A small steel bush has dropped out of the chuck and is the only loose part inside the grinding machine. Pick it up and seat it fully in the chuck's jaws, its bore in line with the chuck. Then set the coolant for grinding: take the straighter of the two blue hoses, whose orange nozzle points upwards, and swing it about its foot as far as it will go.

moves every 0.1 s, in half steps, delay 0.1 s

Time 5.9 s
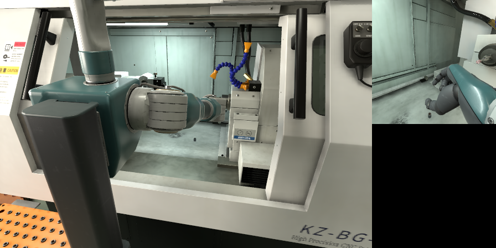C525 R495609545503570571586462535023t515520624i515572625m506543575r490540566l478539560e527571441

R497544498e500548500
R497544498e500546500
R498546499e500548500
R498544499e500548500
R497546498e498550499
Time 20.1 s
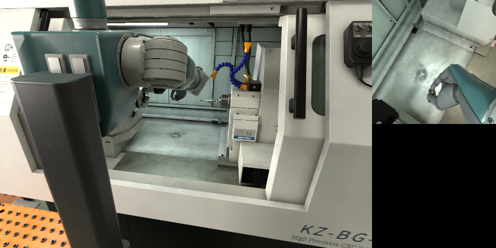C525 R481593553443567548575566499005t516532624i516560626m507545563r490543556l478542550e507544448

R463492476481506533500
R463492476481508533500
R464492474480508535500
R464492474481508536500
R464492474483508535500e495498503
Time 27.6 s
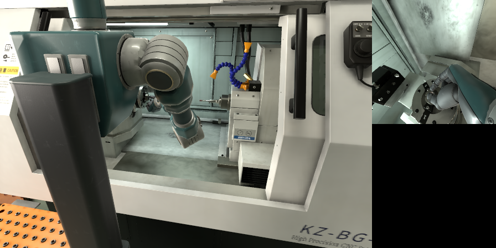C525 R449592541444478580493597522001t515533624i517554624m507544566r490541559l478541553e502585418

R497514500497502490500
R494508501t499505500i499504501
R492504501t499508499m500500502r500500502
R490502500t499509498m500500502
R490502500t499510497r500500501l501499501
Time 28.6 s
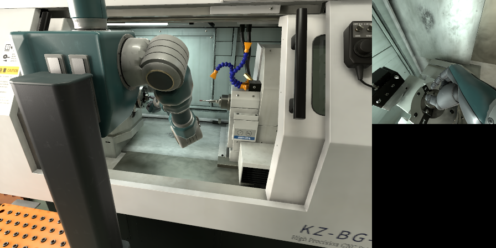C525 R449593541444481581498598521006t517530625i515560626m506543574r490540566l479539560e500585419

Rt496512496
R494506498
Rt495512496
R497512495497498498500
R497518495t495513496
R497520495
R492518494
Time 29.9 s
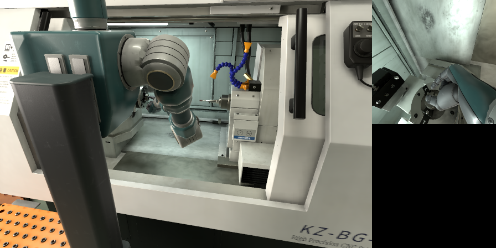C525 R449593542444481581498598521007t516529625i515560626m506543574r490540566l479539560e500584419

Rt494523492
R491514495
R494514495t494524492
R497516495t494524491
R501516493t494525491
R507516491
R514514488t495523491i500502500
R521502483t495516492i500508500
R523488480t495512493i499509500
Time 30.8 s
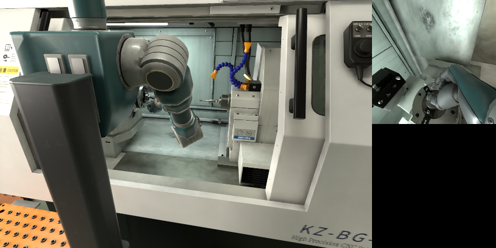C525 R450593542444481581498598521005t514532625i516561626m506543575r490540566l479539560e502584419

R518480484500500497500t500493500
Rt504481506
Rt505482506
Rt503488503i500501500
hold
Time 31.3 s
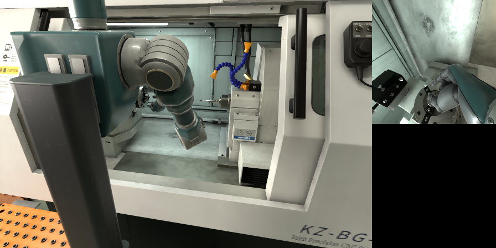C525 R454591539444484581500598519009t513532622i515569626m506543575r490540566l479539560e505585417

hold
R496500499
hold
hold
R496500499
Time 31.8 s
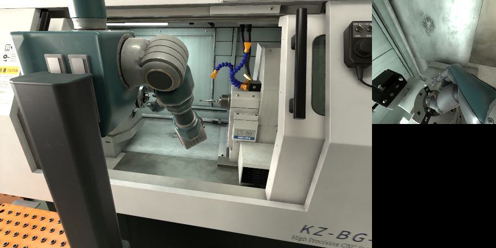C525 R454591539443483581499598520017t514524624i515570626m506543575r490540566l479539560e504585417

hold
hold
R530488472509502492500t501495501i500505500e533508475
R561476449518504484500t501493501i500506500e554518446
R578468434524504476500t500494500e539532426
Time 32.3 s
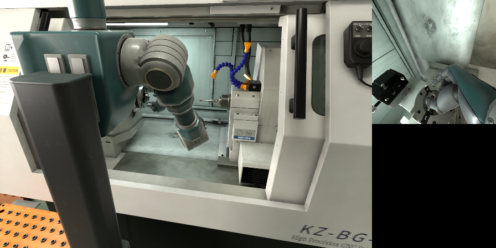C525 R455591538444483581501598522019t515523624i515571626m506543575r490540566l479539560e506586416

R574462436528504474500e510536421
R571464439530506472500e516528423
R570464441530506472500
R573464441530506472500
R576464440530506472500
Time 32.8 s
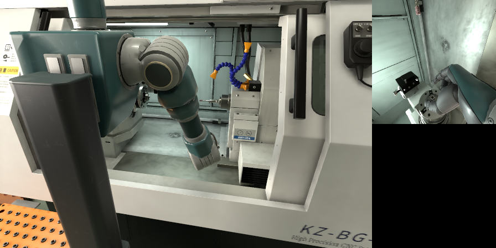C525 R478581521442477578527585545027t515517624i515576626m506543575r490540566l479539560e515592396

R573464443530506472500
R572462448530506472500
R576462453528506474500e556480442
R578460457526508474500e550478447
R578460463515518478500e515496456
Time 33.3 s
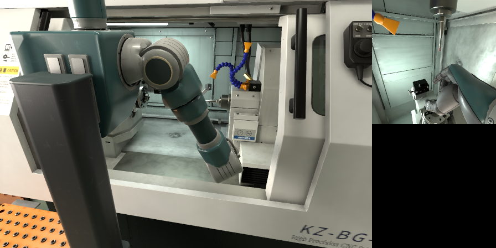C525 R496572508440472575546565561027t515517624i515576626m506543575r490540566l479539560e528591378

R576458466502530484500e479514465
R575456470497538488500e464520481
R577454474494540488500
R581456482494540488500
R582458486494538488500
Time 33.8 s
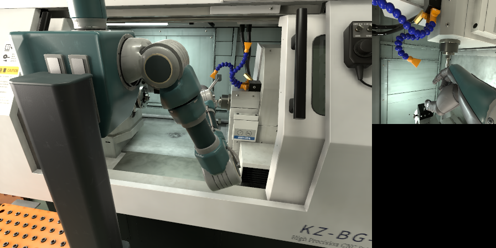C525 R520560500459479589572553546027t515517624i515576626m506543575r490540566l479539560e526592371

R583456489494538488500e485506529
R583454489494538488500e493502535
R581454488494540488500e494500539
R581456488494540488500e496496543
R580454490494538488500e501494547
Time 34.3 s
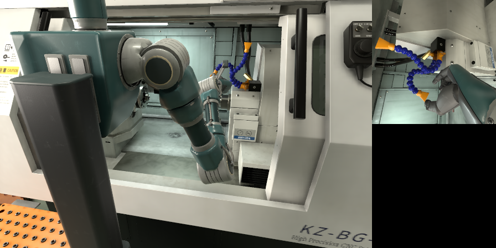C525 R543550497489486598588545516027t515517624i515576626m506543575r490540566l479539560e523593378

R582456491496538486500e504490549
R582456491496538486500e507488552
R574458490494536488500e510484549
R546472493498524493500e508488532
R517488495500510497500e503494512
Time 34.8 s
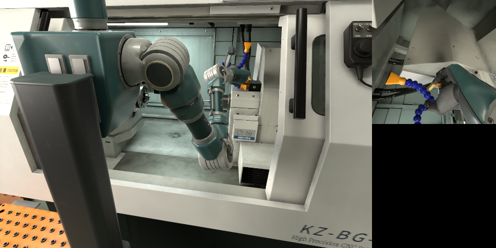C525 R563540496517491598593535488027t515517624i515576626m506543575r490540566l479539560e524591390

hold
hold
R499496520t500503500i500497500
R503494541t500506499i500494499m500500499l500500499
R505494548t500503500i500498500
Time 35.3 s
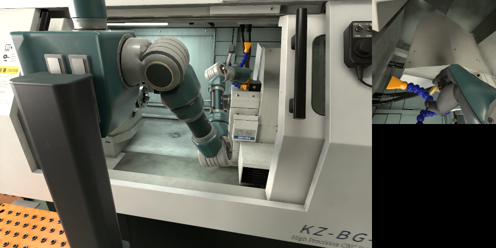C525 R566538496521491597592534484026t515518624i515575626m506543575r490540566l479539560e524590393

R504496539t500505499i500494499e506486531
R503496531t500499500i500501500m500500501
R503494522
R500496513t500498501
hold
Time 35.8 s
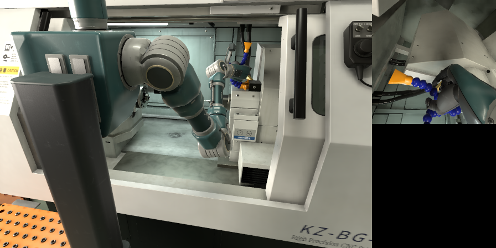C525 R568537507521491597592534484021t515521624i515572625m506543575r490540566l479539559e524587401

hold
Rt500503500i499498500
Rt500506500i499496500
Rt500506500i500496500
Rt500505500i500495500
Rt500505500i500495500
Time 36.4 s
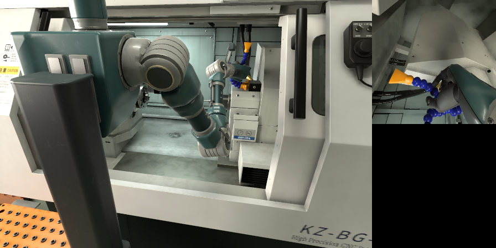C525 R568538508521491597592534484015t515526625i515570625m506543575r490540566l479539559e524586402

Rt500504500i500495500
Rt500504500i500495500
Rt500499500i500495500
Ri500495500
Rt500506499i500496499m500500499
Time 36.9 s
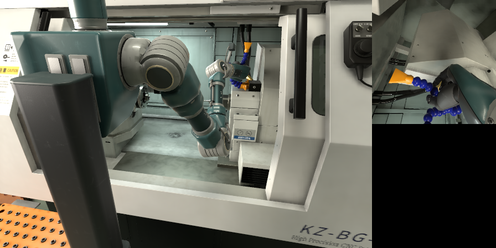C525 R568538508521491597592534484009t515529625i515563626m506543575r490540566l479539559e524586402

Rt501515496i502489496m500500497r500500498l500501498
Rt502521493i503483493r500500497l501500497
Rm500500497l501500497
Rt501520493i503481493m500500497r500500497l501500497
Rm500500497r500500497
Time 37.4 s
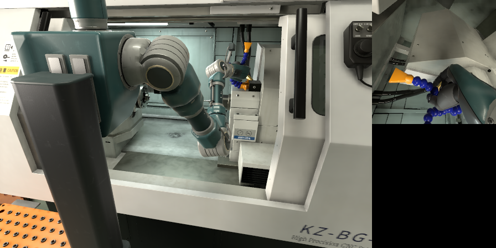C525 R568538508521491597592534484005t516532624i516561625m506543571r490540563l479539556e524586402

Rm500500497l500500498
Rm500500497r500500497l500500498
R495498496500500497500
R484498498499500489500m500500497r500501497l500501498
R472500500496500479500
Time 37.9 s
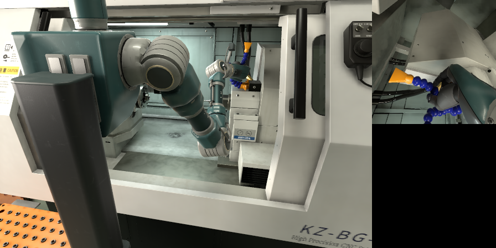C525 R568538508521491597593533483005t516532624i515561625m506544567r491540559l479539553e524586402

R459504503495500471500m500500497
R452508503495500465500r499501499l500501499e498508480
R448514504493500461500
R449518503493500461500m500501499r499501499l500501499
R452522503493498461500
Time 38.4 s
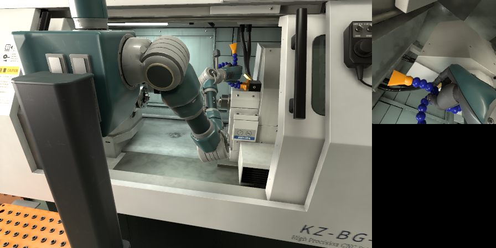C525 R558540510519490598598506482005t515533624i515561625m506544564r490541557l479541551e523588399

R455524502493498464500
R460524502493500467500i504480492r500502499e503506480
R464524500494500469500
R473522499496500473500
R476518498496498479500
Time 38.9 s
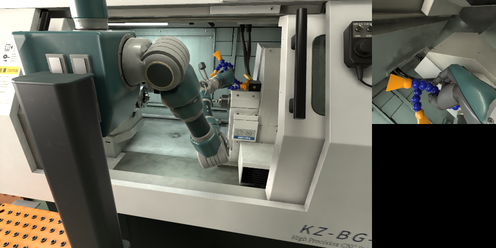C525 R550546512516491598596478482005t514533624i517561625m506545563r490543556l478541551e522590394

R480514497497498482500
R483510496498498486500t504518494
R485506496499498492500
Ri501480492
hold
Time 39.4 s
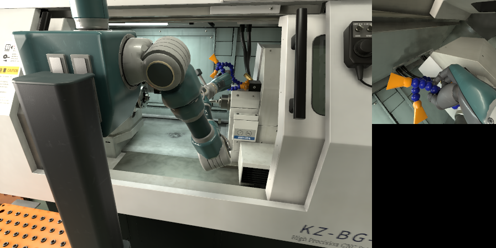C525 R547549512514491599592465483004t515535623i518563626m506545563r490543556l478541551e523591392

R489504494
Rt502511496i502484494
R495500493500500503500t501503499i501494499
R495496493501500506500t500499500i501500500
R495496493501500506500t500498500i501501500
R497496495t500498500i500501500
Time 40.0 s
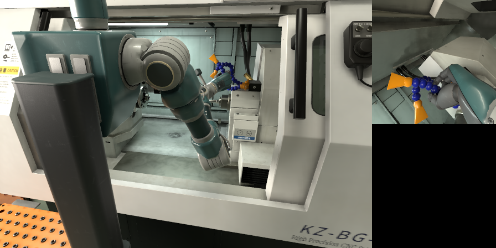C525 R547549512514491599593466484005t515535623i515565626m506545563r490543556l478541551e522591392

Rt500497500i500501499
Rt500493500i500504499m500500502r500499501l500499501
Rt500487501i500510500m500499506r500499502l501498503
Rt500488501i500510500m500500506r500498506l500498505
Ri500504500m500500506r500499504
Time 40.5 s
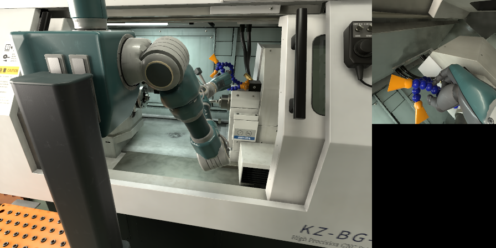C525 R547549512514492599593468484015t515527624i516571625m506544565r490542557l478540552e522591392

Rm500500505r500497504
Rm500499504r500499505l500501503
R497500495t500499500
R494500475m500500501l501500502
R491502454m500500501l501500501
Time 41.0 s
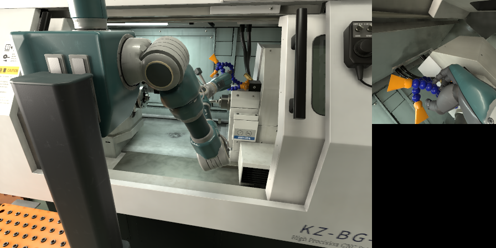C525 R547549512514492599593468484025t515519624i516575625m506543573r490540565l478540558e522591392

R488502442
R488502442l500500501e507506449
R488504444e510504449
R490504448l500499501e507502452
R493502467
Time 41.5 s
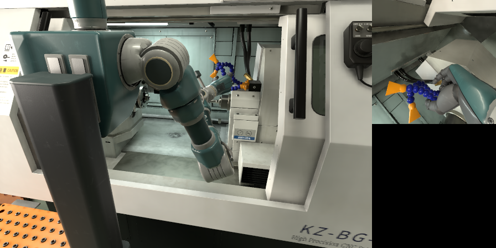C525 R545550499514492599593467484025t514519624i516575625m506543574r490540566l478540559e523593379

hold
hold
hold
hold
hold
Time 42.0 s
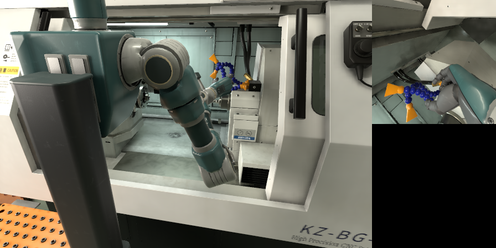C525 R544550495514492599593467484025t514519624i516575625m506543574r490540566l478539560e523593376

R497498495
R498498496
hold
hold
hold
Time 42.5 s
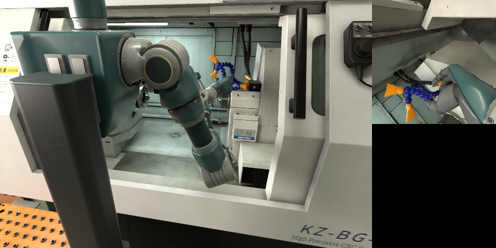C525 R545550494514492599593468484025t514519624i516575625m506543574r490540566l478539560e523593375

hold
hold
hold
hold
hold
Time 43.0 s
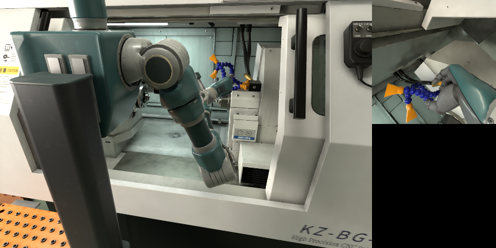C525 R545550494514492599593467484025t514519624i516575625m506543574r490540566l478539560e523593375

done
